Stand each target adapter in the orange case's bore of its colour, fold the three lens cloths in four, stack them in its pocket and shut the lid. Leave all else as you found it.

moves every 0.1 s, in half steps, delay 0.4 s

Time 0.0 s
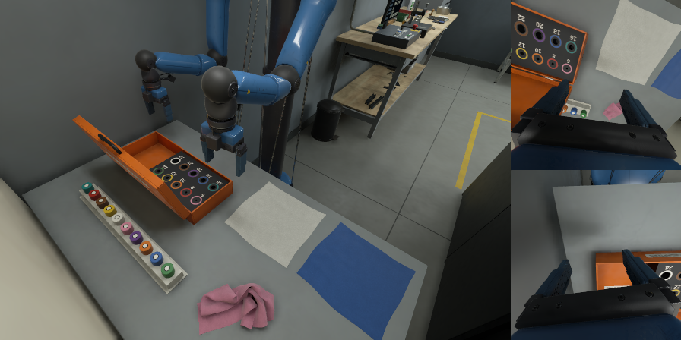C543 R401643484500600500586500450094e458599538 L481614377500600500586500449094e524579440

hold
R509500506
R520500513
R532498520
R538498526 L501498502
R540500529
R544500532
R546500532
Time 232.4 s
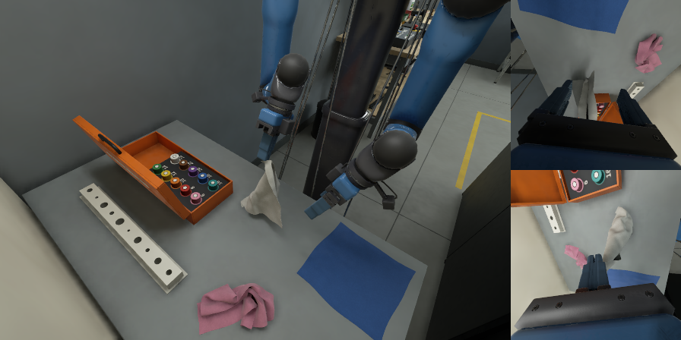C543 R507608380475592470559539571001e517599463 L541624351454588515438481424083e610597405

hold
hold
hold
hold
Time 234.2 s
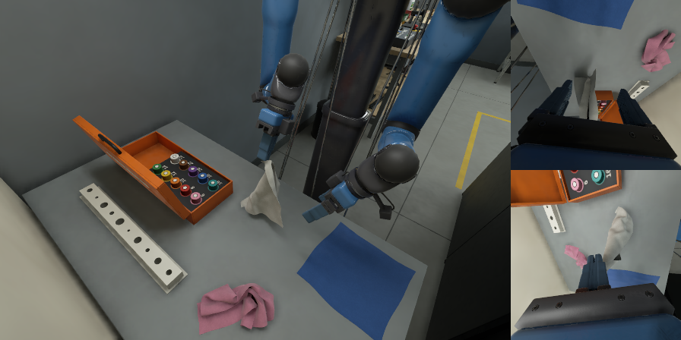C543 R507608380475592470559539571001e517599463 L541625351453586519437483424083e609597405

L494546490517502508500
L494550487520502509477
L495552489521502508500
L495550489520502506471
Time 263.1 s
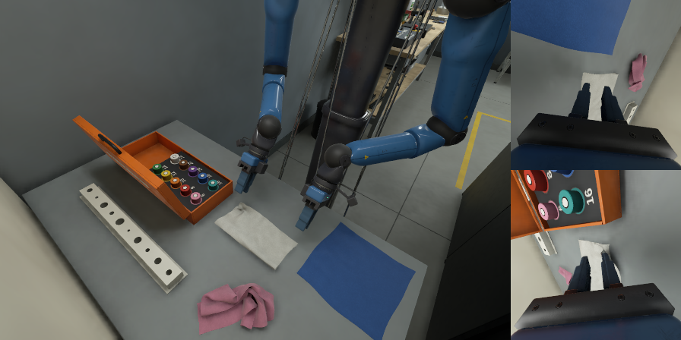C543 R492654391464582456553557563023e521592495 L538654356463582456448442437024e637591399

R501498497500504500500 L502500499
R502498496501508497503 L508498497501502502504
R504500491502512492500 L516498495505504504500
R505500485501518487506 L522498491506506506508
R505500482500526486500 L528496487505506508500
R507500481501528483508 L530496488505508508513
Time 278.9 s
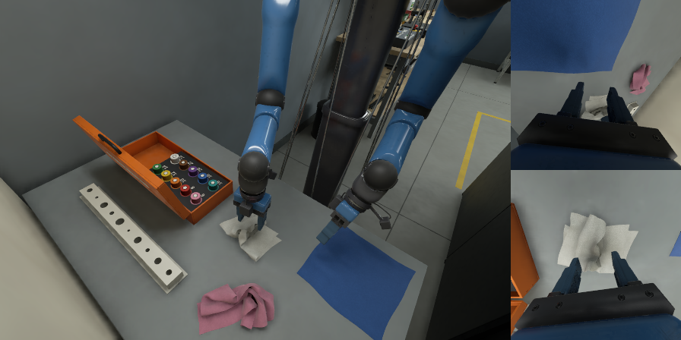C543 R500657362500600500592500461053e514597441 L552651346457588478442455432044e623591421

R485496507501466502495 L488500489507496489500
R487496506500468500500 L485500491507498489500
R487496506500468500500 L483500492507498489497
R485498507500466500500 L480500491507498489500
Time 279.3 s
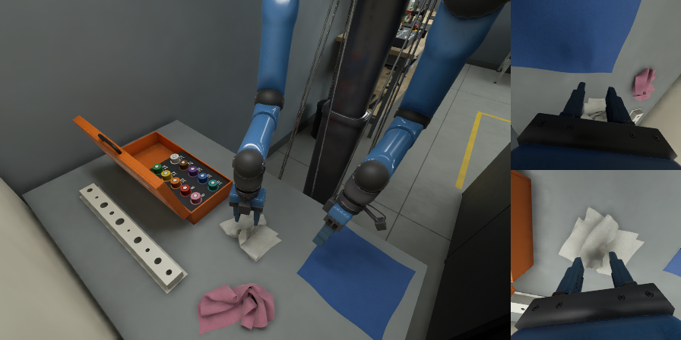C543 R496656364500600500599500489048e513597441 L548651343467593483440465428039e620594414

R485498507500466500495 L476500492507498489500
R485496507500466500500 L470502493504500488500
R485496507500466500500 L468504494505500490497
R485498507500468500500 L466504495507500489500
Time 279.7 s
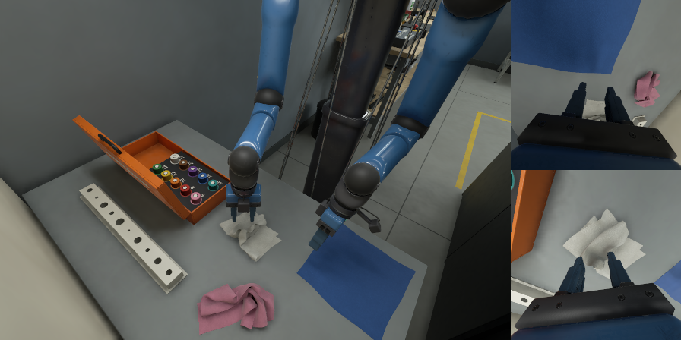C543 R494656365500600500599500511043e513597442 L545652341475596486438474426036e615596406

R487498506500468500495 L465502494507500489500
R487496506501466502500 L465502494507498489500
R485496507501466502500 L465504494507498489497
R485496507500468500500 L464504495505500490500
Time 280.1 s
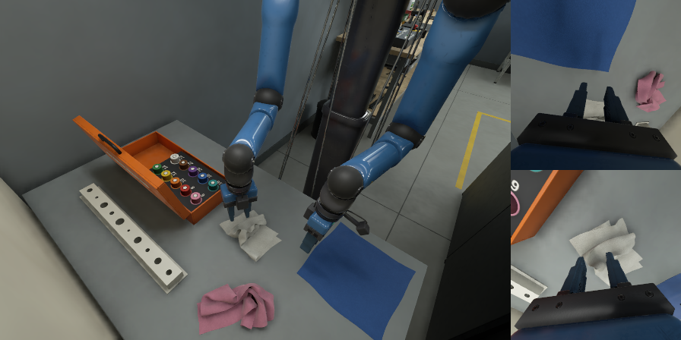C543 R490655366500600500592500539038e512597443 L538652340485598491437483424033e607598397

R487496506500468500496 L464502495506500491500
R488496507500470500500 L468502494506500491500
R490498506500474500500 L473502495505500492500
R493498504500482500500 L482500497503500493500
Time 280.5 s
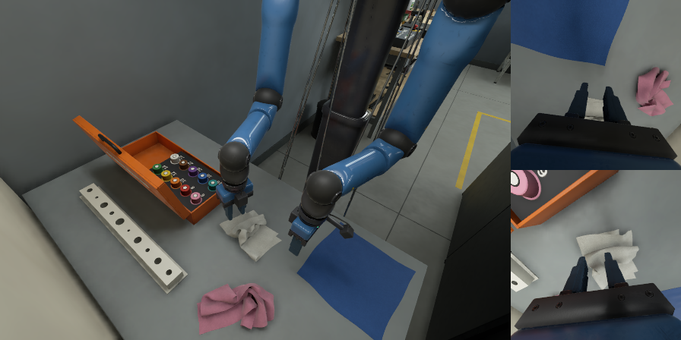C543 R487654368499600500581500559033e512597444 L531653338493600495436492423030e597599389

R497498502500490500500 L489500497
R498498501500496500500 L496500500
hold
hold
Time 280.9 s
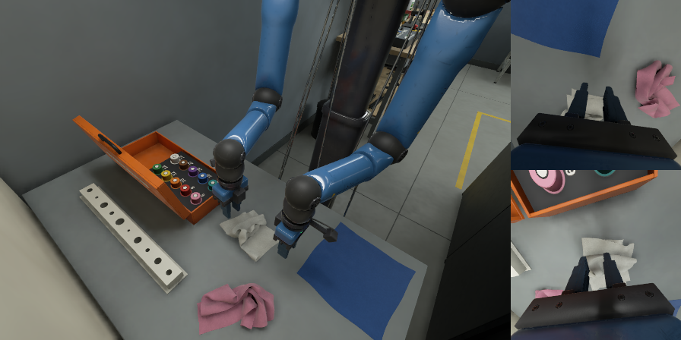C543 R485654369500600500566500575029e512597444 L524654337499600499436499423030e589598383

hold
R500502500500502500500 L496502500
R499506498500504500500 L490506504502502499500
R496512498500508500500 L482510509502504499500
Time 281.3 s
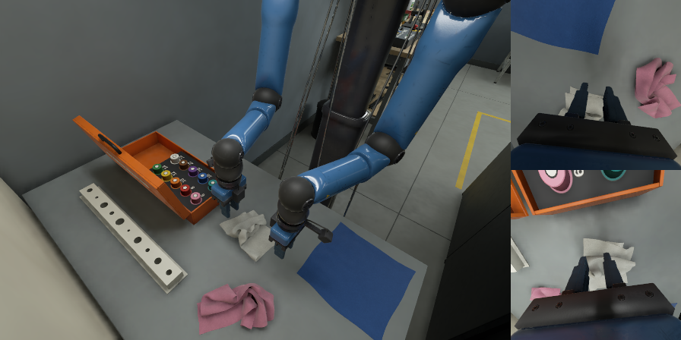C543 R484654369500600500564500577029e512597444 L523654337500600500436500423030e589598383

R494516499500514500500 L472514513500506500500
R493520500500516500500 L465518515500508500500
R493522500500518500500 L460520516500508500500
R493524500500518500500 L459522517501508502500
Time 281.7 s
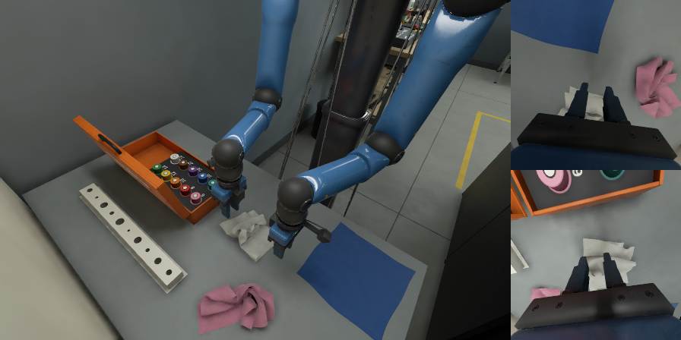C543 R484655369500600500565500576029e512597444 L522655338501600500435500424030e587597382

R493526500500518500500 L459522517501508502500
R494530499500514500500 L467526516500508500500
R496532500500508500500 L474530512
R497532499 L484534508
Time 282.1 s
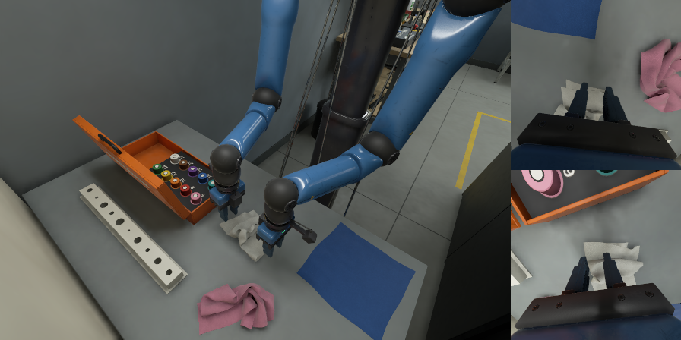C543 R483660369500600500576500565029e511597443 L512660342500600500430501428030e582596380

R499528498 L490532504
R500520500 L495526503
R500512500 L497516502
R500506500
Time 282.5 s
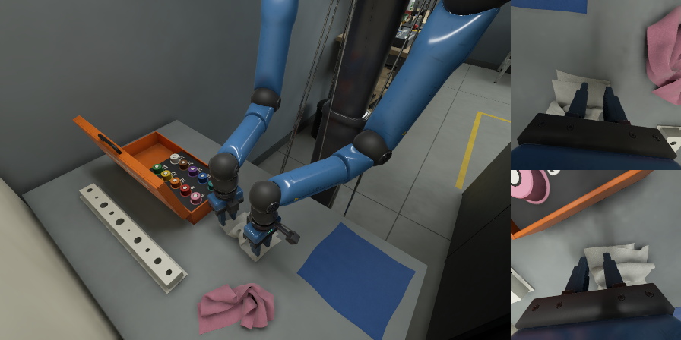C543 R481666369500600501580500560029e510597442 L507665344501600500428501431030e577595379

hold
hold
hold
R501502502 L498502497
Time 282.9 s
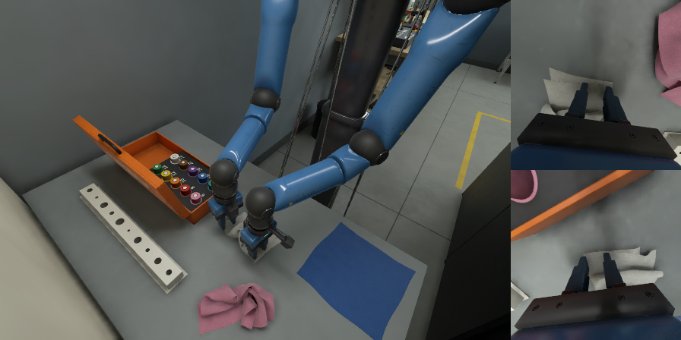C543 R481670368500600500580500560029e510597441 L506671345501600500428501431030e575594379

R502508503 L494508490500502500500
R504510502 L494510490
R503508501 L498510494
R500506500 L501508497
hold
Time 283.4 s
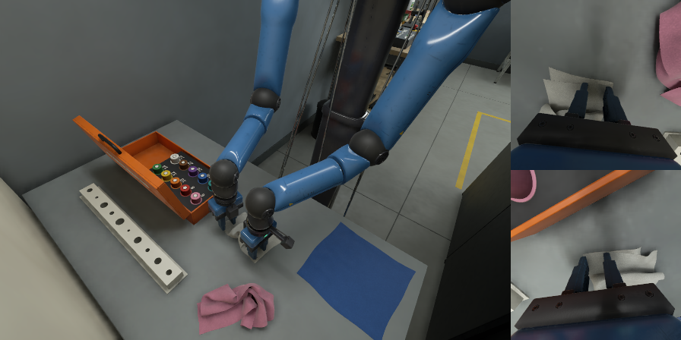C543 R482671369500600500580500560029e510597441 L505671344500600500428500431030e574594378

hold
hold
R500506500500500500496 L501506502500500500494
hold
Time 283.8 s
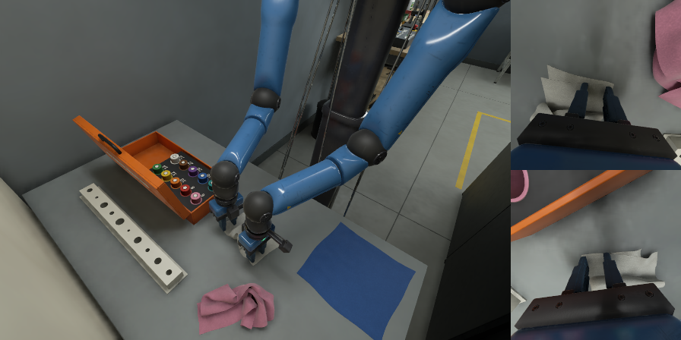C543 R482672369500600500580500560029e510597441 L504672343500600500427500431030e573594377

hold
hold
hold
R497504499 L502506499
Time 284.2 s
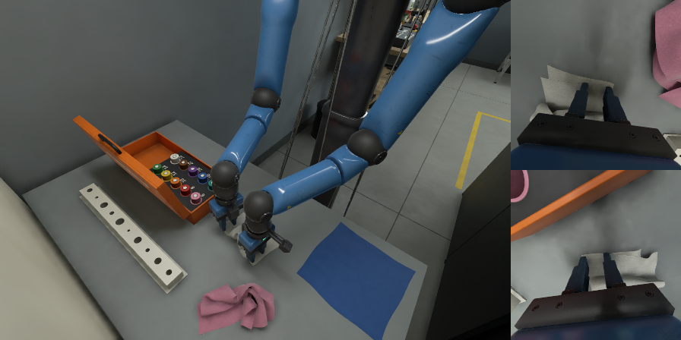C543 R482672369500600500580500560029e510597441 L504672343500600500427500431030e574594378

R497504499500500500494 L502506499502500499495
hold
R500506500
hold
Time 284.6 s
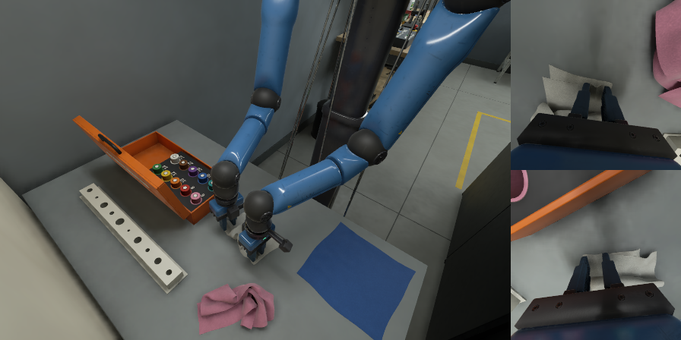C543 R482672369500600500580500560025e510597441 L504672343500600500427500431024e574594377

R500504500500500500495 L501506502500500500494
hold
R500506500
hold
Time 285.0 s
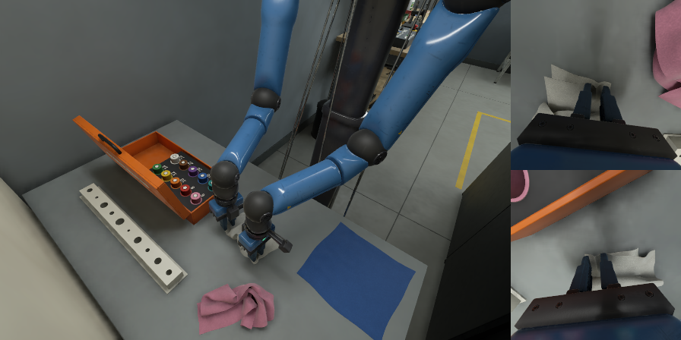C543 R482672369500600500580500560019e510597441 L504672343500600500427500431020e573594377

R500506500500500500495 L502506499502500499496
hold
hold
hold
R498506501500500500497 L503506501500500500497
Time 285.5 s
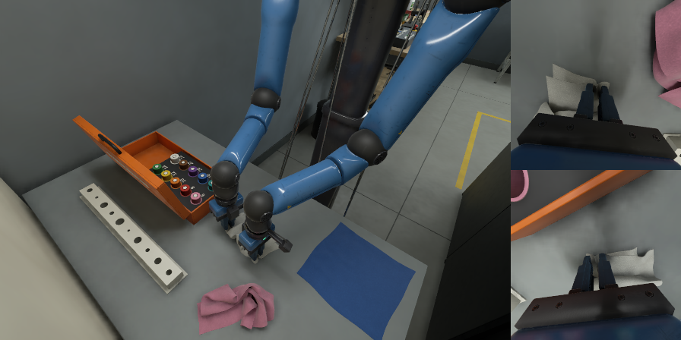C543 R482672369500600500580500560010e510597441 L504672343500600500427500431011e573594377

L503506501500500500497
R498504501500500500503
hold
R500506500500500500495 L501506502502500499495
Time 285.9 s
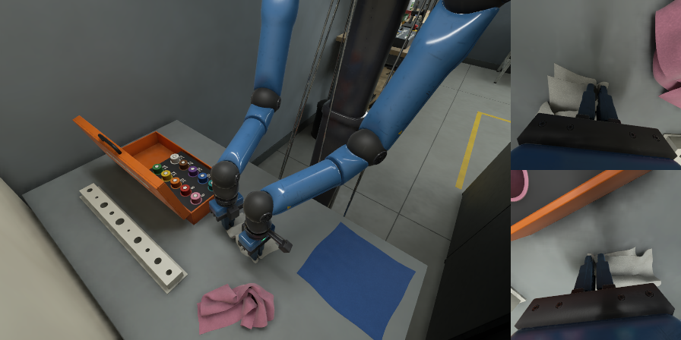C543 R482672369500600500580500560005e510597441 L505672343500600500427500431006e573594377

hold
L502506499
L502506499500500500500
hold
hold
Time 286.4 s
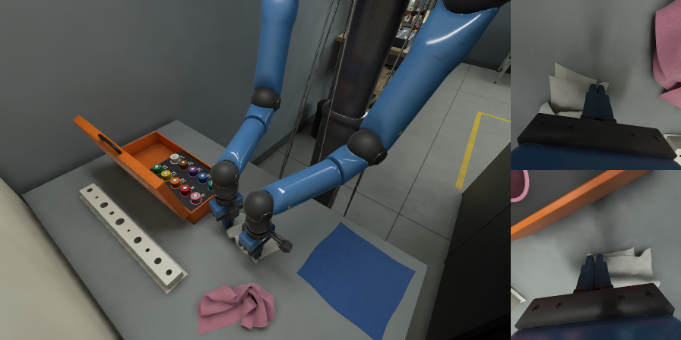C543 R482672369500600500580500560006e510597441 L504672343500600500427500431002e573594377

hold
hold
hold
hold
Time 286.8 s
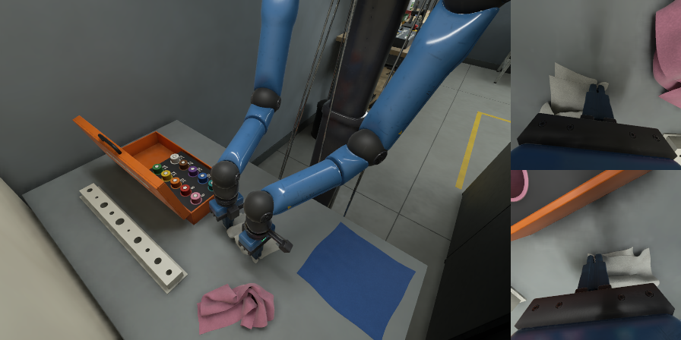C543 R482672369500600500580500560002e510597441 L505672343500600500427500431002e574594377

R499502503 L502502499
R499496506 L503498498500502500500
R501484509500498500500 L507488496500504500500
R503470512 L511478495500504500500
R506462517502498499500 L514472496500506500500
R510460520 L514470496500508500500
R516462521500504500500 L513470494500508500500
R521466522500508500500 L515470493500508500500
